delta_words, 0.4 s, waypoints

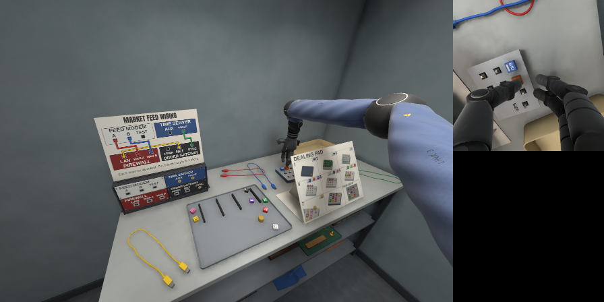R 391 522 844, 1 100 4, 10 -4 99, 24, tips 0 -25 177, 15 22 179, -15 21 178. Base. Camera 593, 0 47 89, 100 0 0

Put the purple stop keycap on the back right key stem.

R right 1 up 4 near 1 tipaway 0 close 2t500502500i500500500m500500500 B500500500
